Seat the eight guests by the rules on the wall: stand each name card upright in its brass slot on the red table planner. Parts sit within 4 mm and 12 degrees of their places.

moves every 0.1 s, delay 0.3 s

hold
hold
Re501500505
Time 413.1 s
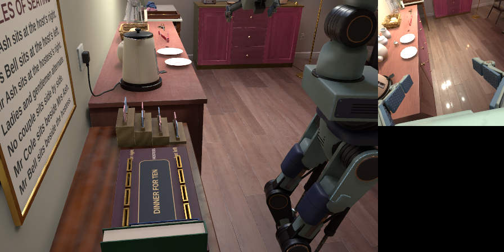C527 R551541554502554584599487506138e617447489

hold
Re501500508
hold
Re501501509
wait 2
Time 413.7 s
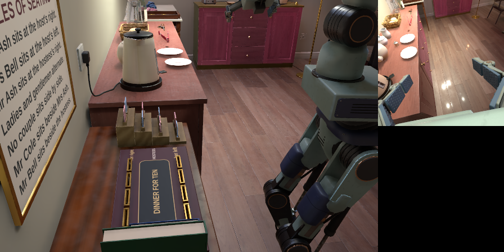C527 R551541554501554584599487506138e617447492

hold
hold
B505498500
B517492500
B530486500
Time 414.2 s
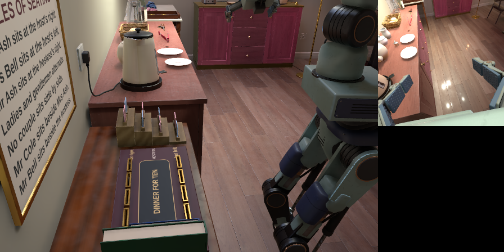C527 R551541554502554584599487506138e617448494

B537482500
B534484500
B522490500
hold
hold
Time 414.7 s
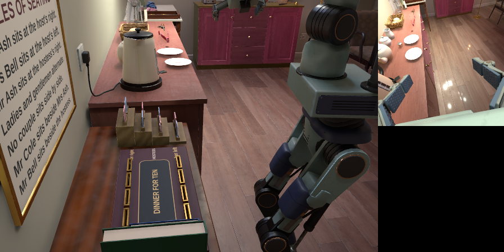C527 R536541562502554584599487506138e603448501

hold
hold
hold
hold
R488504499498496501460
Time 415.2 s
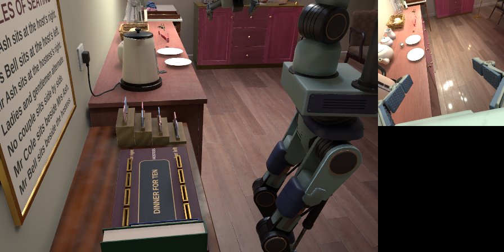C527 R535541563502554584599487506138e601448502

R475509498495492502460
R465513497493488502460
R458514495493485503460
R455513493493484503460
R456512491492484503460
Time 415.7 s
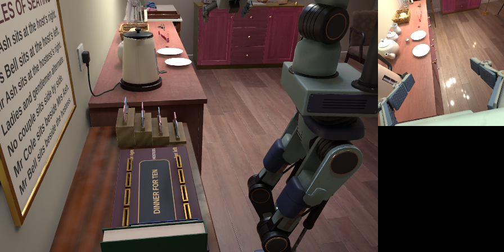C527 R525545562492559580598490517119e598447501

R457511490492483503460
R458510488493482503460
R460508487493482503460
R461507485493482503500
R463506484493483504500
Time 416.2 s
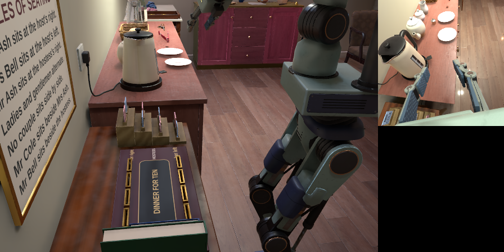C527 R502551557467568566589498546047e591447499

R465506484494483504500
R467505483494482503500
R470504481494482503500
R472501481495483504500
R474501480495483504500
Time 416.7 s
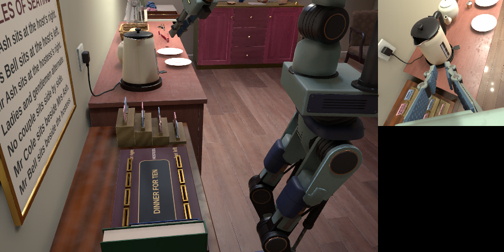C527 R482555549446572543569509572021e583448497

R476500479494483504500
R479499479494483504500
R482499479495483504500
R483498478495483504500
R486497478495483504500
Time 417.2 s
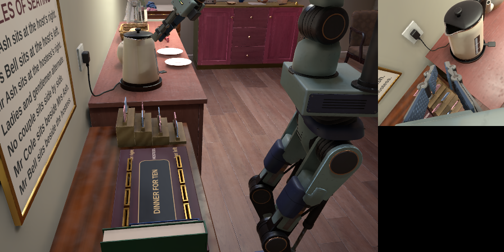C527 R469556538432572516543521588021e576449496

R489496478494483504500
R492495478494484505500
R493494479494484505500
R496493479494483505500
R499493480494483505500
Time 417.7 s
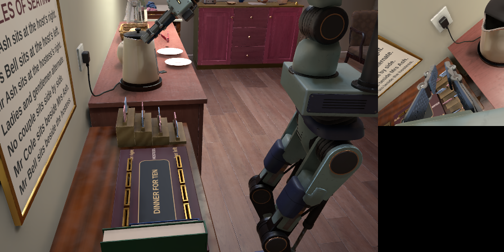C527 R462555526426566487512532594021e568451497

R502491480493484506500
R504490481493485506500
R506489483493485506500
R508488484492485506500
R508489488493487505500
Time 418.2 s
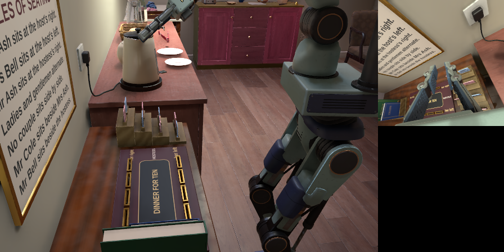C527 R462551515429556458480542589021e561454500

R507491491495490504500
R505495495497494503500
hold
R500500500
hold
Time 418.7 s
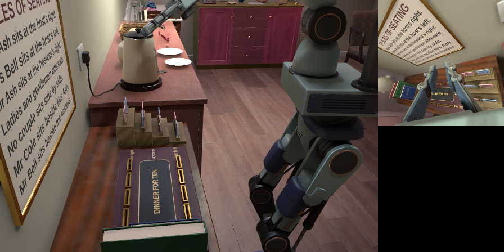C527 R466546509435545438459548578021e556456504

R499501499
R496504497502496501500
R491509495504491502500
R487515494506487503500
R486518493507485503500
R485518493507485504500
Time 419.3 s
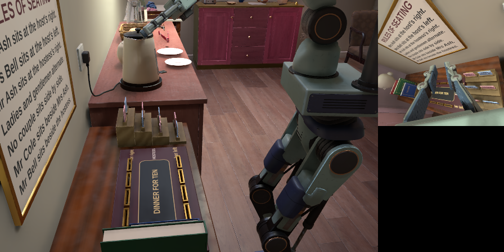C527 R464547508439545435454545576021e552458504

R485519492508484504500
R485520492508484504500
R486520492508484504500
R488520493507484504500
R488520493507484504500
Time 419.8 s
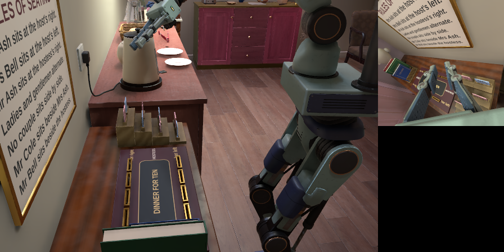C527 R456557504457552426430532564021e537469507

R488521494508485505500
R488521494508485505500
R489522494508484504500
R490522494508484504500
R491523495507484504500
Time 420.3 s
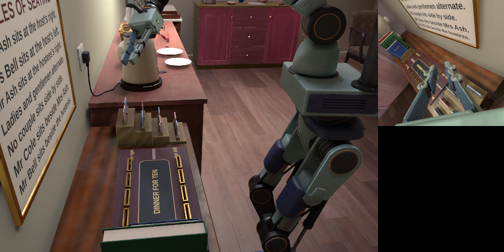C527 R449569501476560424411518543021e525481508

R492523496507485504500
R493524497508485504500
R494525496508484505500
R496526497508484505500
R497525498507484504500
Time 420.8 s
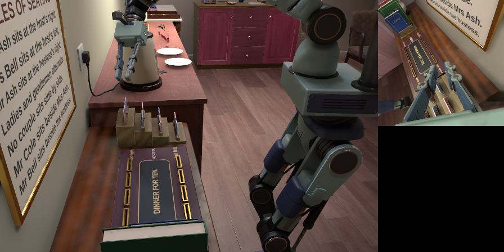C527 R444581499494570429402508516021e516494507

R498520499506487503500
R499516500505490503500
R500508501503495502500
R500503500
hold
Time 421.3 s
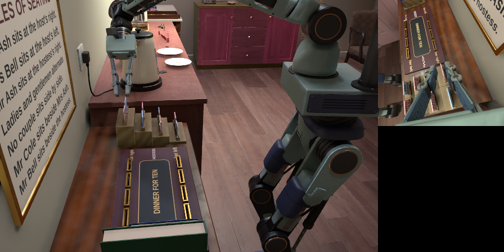C527 R442593498507578438401501489021e511506505

hold
R501512501
R501524501
R501529500
R500524500
R500514500
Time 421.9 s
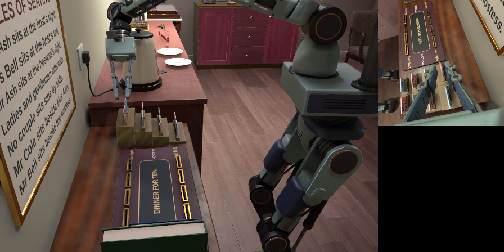C527 R443597498508579439401500488021e510509505

hold
R500500500
R500500500501500500478
R500500500
hold
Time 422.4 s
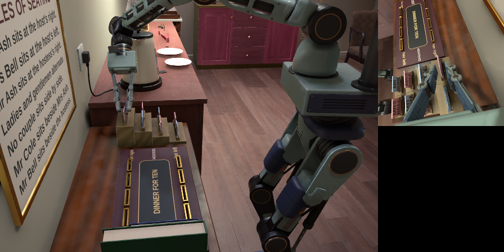C527 R443605498508579439401500488021e508512506

hold
hold
hold
hold
hold
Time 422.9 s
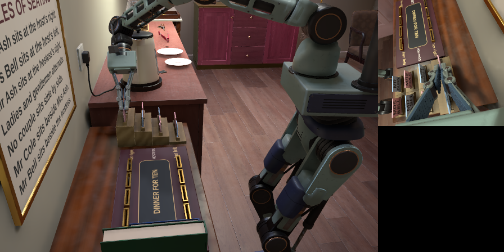C527 R443605498508579439401500488002e508512505

R500491500
R501482498
R508482486
R517490472
R523497461
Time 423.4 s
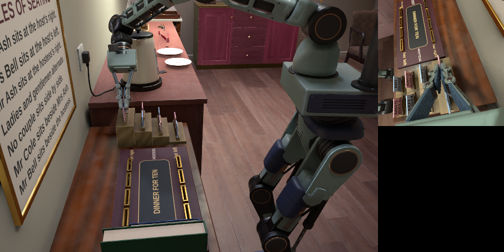C527 R443602498507579439401500488002e509509505

R526502455
R527506453e513477468
R527507452e513480469
R526507454e513483473
R527508454
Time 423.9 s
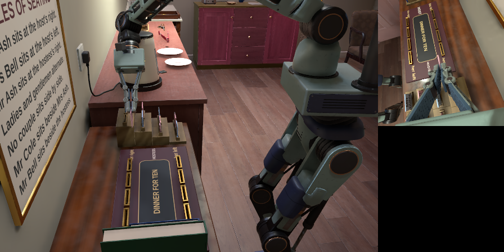C527 R455600477507579439401500488002e515494490

R528508453
R527508454
R528508453
R527509454
R527509454
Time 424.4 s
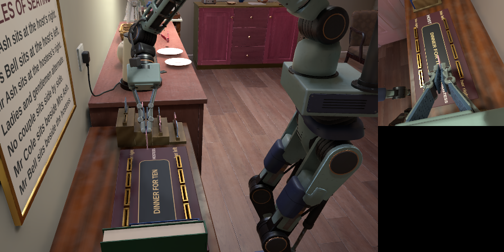C527 R469605451507579439401500488002e522486477

R527509453
R527508453
R527509454e512498477
R527510454
R525511458
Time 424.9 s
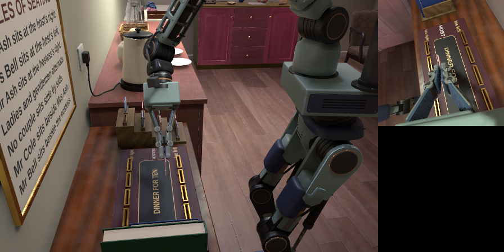C527 R483610426507579439401500488002e529483467

R520510465500501500500
R514508477
R507505488
R502502496
hold
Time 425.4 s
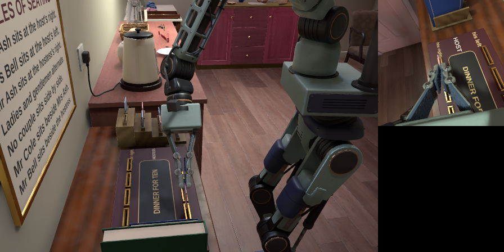C527 R495615405507579439401500488002e533484457

hold
R499504499500499501500
R499509498499499503500
R499511498
R500510500
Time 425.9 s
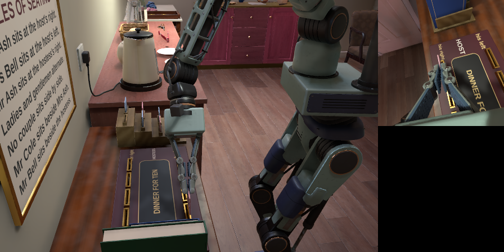C527 R495616404507579439401499488002e533484456

R499510500
R500509500500500500516
hold
R500502500
R500500500
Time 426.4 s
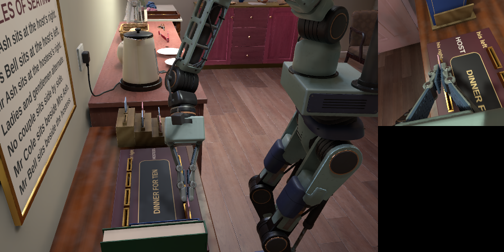C527 R495622404506579438401497487005e530488456

hold
hold
hold
R500489500
R500479503
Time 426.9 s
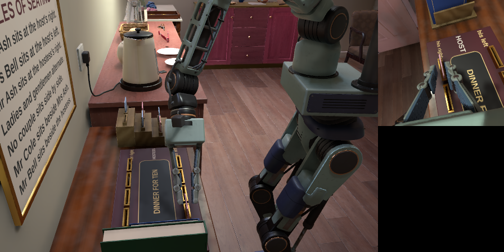C527 R495622404506579438401497487022e530489456

R498474518
R495476535
R494483546501500500500
R494490551e501489518
R494494553502500500500
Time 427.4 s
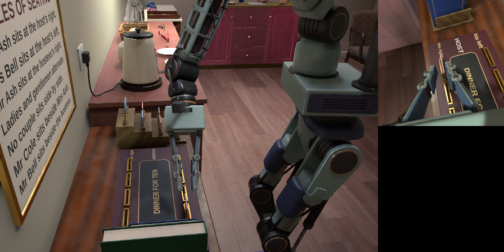C527 R494612411505579439401497487022e533481461

R495496552502500499500
R494497553502500499500
R494499553503500500500
R494500552503500500500
R495500552
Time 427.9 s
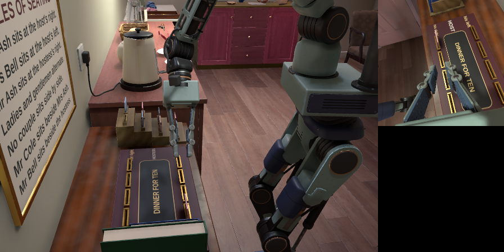C527 R492608440505580441401498488022e532477472

R494501554502500499500
R494501554503500500500e491505516
R494500553503499500500e491506515
R494500552503499500500e491507518
R494502554e491508520
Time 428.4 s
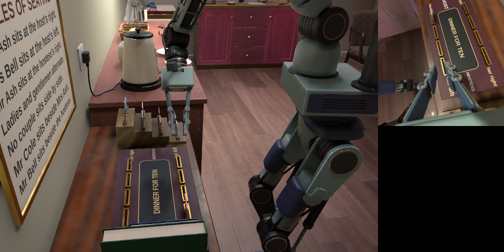C527 R489608469505583444401498488022e528478482

R494502553502501500500
R494502552503501500500
R494503552503500500500
R495505551
R495507549502500500500
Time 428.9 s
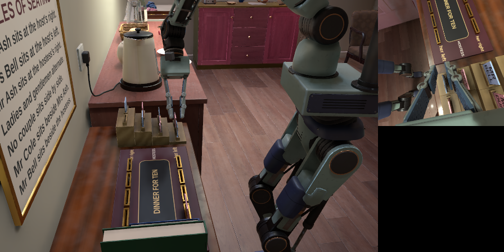C527 R486609498505585448401499488022e523482494

R496509539
R497510525
R498508512
R499503503
hold
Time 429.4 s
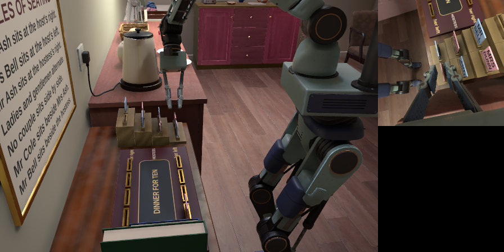C527 R485613520506586450401500488022e518490506

hold
R501509499
R501518498501500499500e492513498
R501521499e491515499
R500518499e493513501
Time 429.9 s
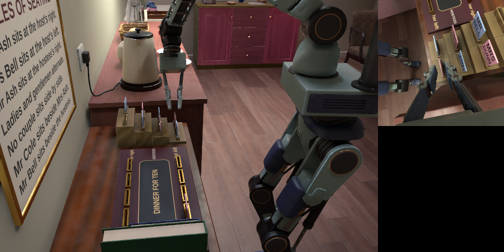C527 R485615521505586450401499488022e518492506

R500510500
R500504500
hold
R501500500500501500478
hold
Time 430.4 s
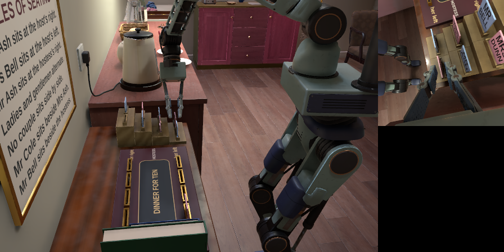C527 R485622520506587451401500488022e515497506

hold
hold
hold
hold
hold
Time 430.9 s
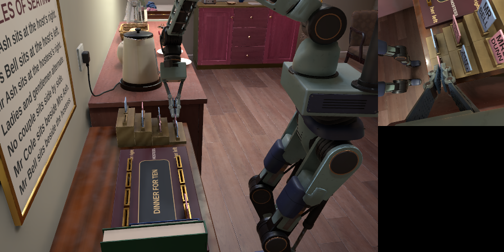C527 R485622520506587451401500489002e515497506

hold
R500491500
R499480499
R499468497
R499463490
R495468474
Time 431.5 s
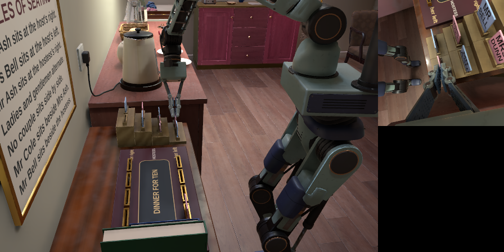C527 R485620520506587451401500489002e516494506

R492477459
R490487448
R489495446e506493471
R489501445e503498471
R489503446499500500500e503500474
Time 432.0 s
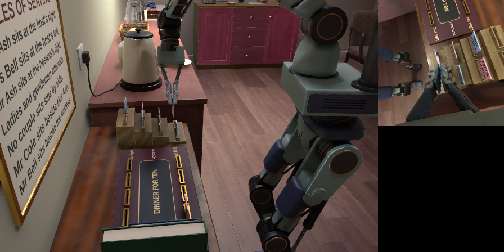C527 R482604507506587451401500489002e523482495

R490504446
R489505447
R489506446
R490506446
R490506447
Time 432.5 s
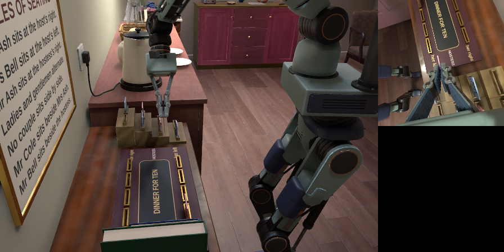C527 R476605478506587450401501488002e525482481

R490505446
R489505447500500500500e501510475
R490505447e501513474
R490506448e501513476
R490506447e501515478
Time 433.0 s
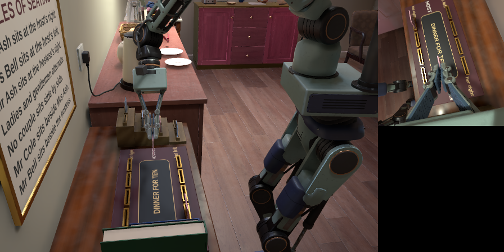C527 R469608449506587451401501488002e525486468

R489506447e500517478
R489507448
R490507447
R491507450
R492507459
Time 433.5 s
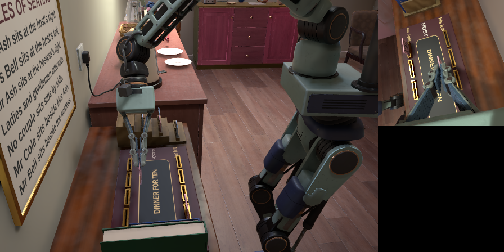C527 R463611420507587451401501488002e526495455

R494507472
R497504487
R499501496499500500500
hold
hold
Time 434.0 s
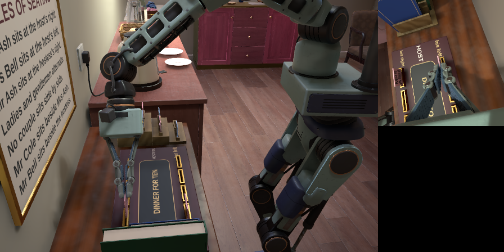C527 R459615399506587451401501488002e525505447

R499506501
R499511502
R499513501
R499509500500500501500
R500508500
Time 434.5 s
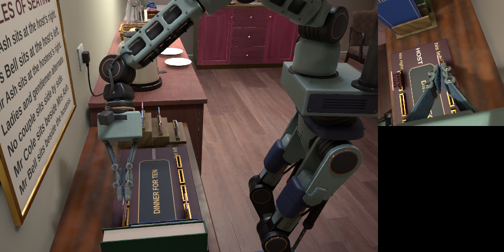C527 R458617399507587451401501488002e524506448

R501507500500500500516
R500505500
hold
hold
hold
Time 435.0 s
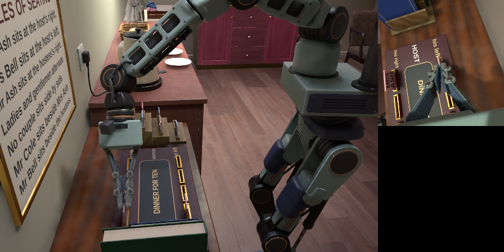C527 R458622399506587451401500488012e523509448

hold
R500489500
R500478503
R497472517
R495473534
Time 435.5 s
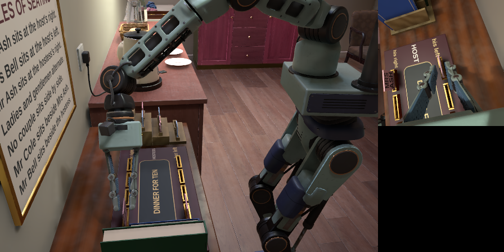C527 R458622399506587451401500488022e524508448

R492478545500500500500
R491483550
R491488551
R491490553501500500500
R492491552
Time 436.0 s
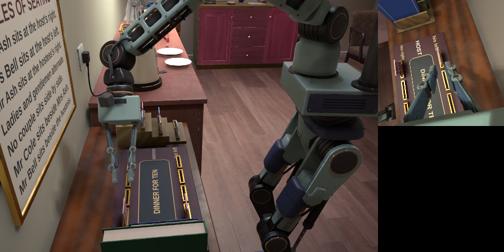C527 R456608414505587450401500488022e524497456

R492492552
R491493552
R491494552501500500500e491502520
R491494552
R491494552
